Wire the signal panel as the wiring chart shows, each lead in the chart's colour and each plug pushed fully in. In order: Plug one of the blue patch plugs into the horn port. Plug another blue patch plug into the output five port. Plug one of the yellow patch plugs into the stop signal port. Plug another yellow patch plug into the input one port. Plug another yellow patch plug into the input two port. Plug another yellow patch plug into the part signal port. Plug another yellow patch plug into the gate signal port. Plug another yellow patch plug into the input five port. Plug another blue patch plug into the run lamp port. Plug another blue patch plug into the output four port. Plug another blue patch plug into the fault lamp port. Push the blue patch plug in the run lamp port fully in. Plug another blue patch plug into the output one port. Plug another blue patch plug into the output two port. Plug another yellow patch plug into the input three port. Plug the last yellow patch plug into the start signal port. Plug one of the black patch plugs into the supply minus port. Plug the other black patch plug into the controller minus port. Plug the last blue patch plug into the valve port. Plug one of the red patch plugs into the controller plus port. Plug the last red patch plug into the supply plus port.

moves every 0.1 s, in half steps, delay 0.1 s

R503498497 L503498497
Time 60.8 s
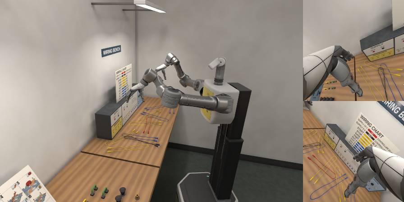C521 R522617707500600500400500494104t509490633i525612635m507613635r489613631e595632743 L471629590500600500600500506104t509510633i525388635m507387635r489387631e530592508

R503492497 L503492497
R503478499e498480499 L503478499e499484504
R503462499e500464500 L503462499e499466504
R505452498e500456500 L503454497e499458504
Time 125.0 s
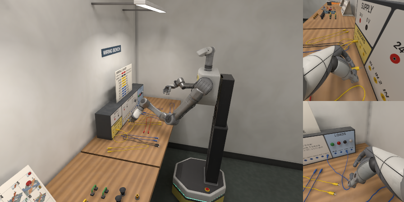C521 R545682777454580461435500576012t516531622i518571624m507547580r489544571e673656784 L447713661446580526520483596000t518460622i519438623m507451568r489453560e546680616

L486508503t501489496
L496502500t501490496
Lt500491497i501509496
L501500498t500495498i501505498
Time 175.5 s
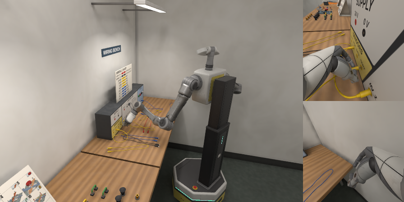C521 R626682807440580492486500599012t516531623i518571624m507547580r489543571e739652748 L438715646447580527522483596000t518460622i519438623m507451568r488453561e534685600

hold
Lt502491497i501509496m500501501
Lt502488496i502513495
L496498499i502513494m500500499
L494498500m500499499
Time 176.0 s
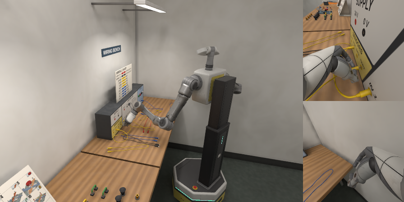C521 R626682807440580492486500599012t516531623i518571624m507547580r489543571e739652748 L437715646447580527522483596000t518460622i519438624m507452569r488453561e534685600

L491500501t502485494i502515492
L489500502t503482493i504517491
L486498503t503480491i504519489
L486498503t503478490i505521487r500500499
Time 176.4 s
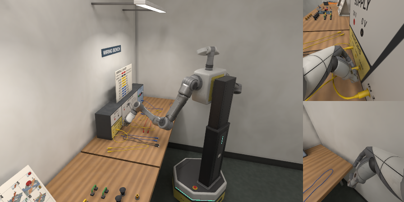C521 R626682807440580492486500599012t516531623i518571624m507547580r489543571e739652748 L436715647447581527522483596000t518460622i519439623m507451568r488453561e532685601

L486500503t503475488i505523485
L489500502t504474487i506524484
Lt503474487i505524485
Lt503474487
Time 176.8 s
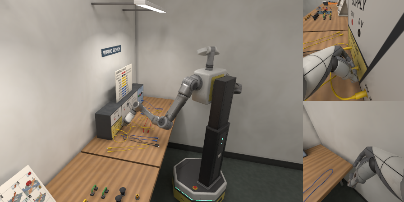C521 R626682807440580491486500599012t516531623i518571624m507547580r489543571e739652748 L435715647447581526522483596000t518460622i519439623m507451568r488453560e532685602

Lt503474487
Lt504474487
Lt504474488
Lt504474488
Lt503480491i504519489
L496500500t501493498i501507497
L498500499t500501500i501500500
L500500500i500499500
L500500500t500501500
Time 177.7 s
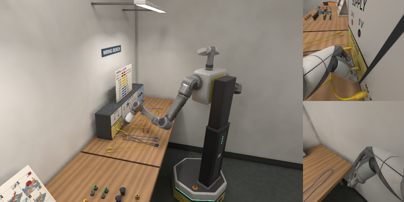C521 R625682807440580492486500599012t516531623i518571624m507547580r489543571e739652748 L434714647447580527522483596001t518461622i519437623m507451568r488453560e532685602

L501498498t500501500i500500499
L503490497t500503500i500498500
L509470493t499507500i499494500m500501503r500501503e496494488
L520452486500502500500t499507500i499493500m500501506r500501505e498492478
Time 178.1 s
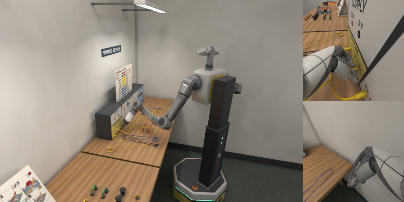C521 R625682807440580492486500599012t516531623i518571624m507547580r489543571e739652748 L436710646447580527523483596008t517466622i518433623m507452570r488454562e531684601

L539450482500514500500i499495500m500500506r501501506e514494456
L553456479500528500500m500500507r501501506e530492432
L560466477501542498500m500501506r500501505e542484409
L563474479501554498500r500501504e549472392
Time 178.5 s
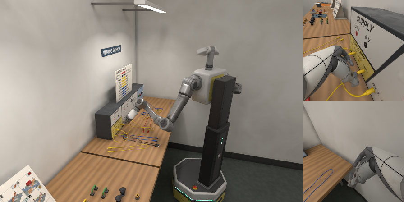C521 R626682807440580491486500599012t516531623i518571624m507547580r489543571e739652748 L446702643453581536541483590012t516469622i518429623m507453578r489456568e538682586

L567478480500560500500m500500502r500501503e551460387
L565480481502558501500m500500501e549452390
L553482484503550499500m500500501
L540486489501538498500
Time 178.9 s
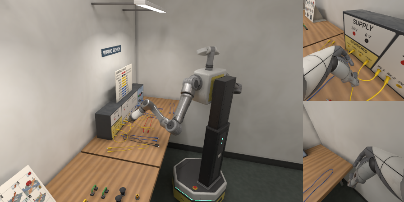C521 R626682807440580492486500599012t516531623i518571624m507547580r489543571e739652748 L461698640474581553575483563012t516469622i518429623m507453580r489457571e548673564

L521492495500520500500
L508498496
hold
L501500498
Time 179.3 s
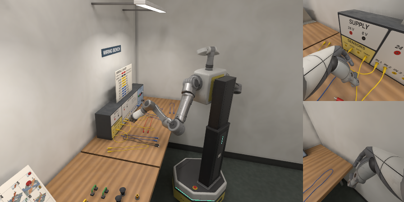C521 R625682807440580491486500599012t516531623i518571624m507547580r489543571e739652748 L463697639477581554579483559012t516469622i518429623m507453580r489457571e550670560

B500500501
B500500510
B500500526
B500501542
B500501554
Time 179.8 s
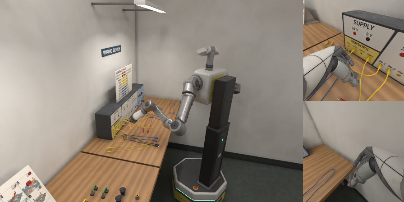C521 R614682806441580487479500598012t516531623i518571624m507547580r489543571e732652755 L464697627473581552574483565012t516469622i518429623m507453580r489457571e556670553

B500501560
B500502559
B500502551
B499501537
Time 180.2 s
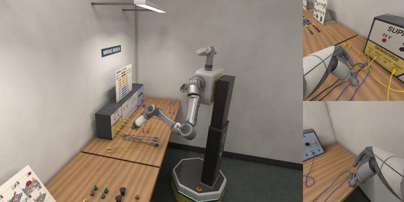C521 R590682800444580478464500593012t516531623i518571624m507547580r489543571e712652770 L470697599465581548563483576012t516469622i518429623m507453580r489457571e574670541

B499500519
hold
hold
hold
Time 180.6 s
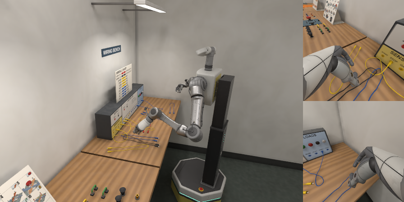C521 R582682797445580475459500591012t516531623i518571624m507547580r489543571e708652772 L473697591463581546559483579012t516469622i518429623m507453580r489457571e578670538

hold
hold
hold
hold
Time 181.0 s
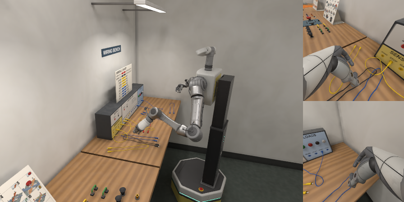C521 R582682797445580475459500591012t516531623i518571624m507547580r489543571e708652772 L473697591463581546559483579012t516469622i518429623m507453580r489457571e578670538

hold
L511500523500508500500
L519500552499516502500
L528500574499524504500e493506508
L532502591499530504500e486506508
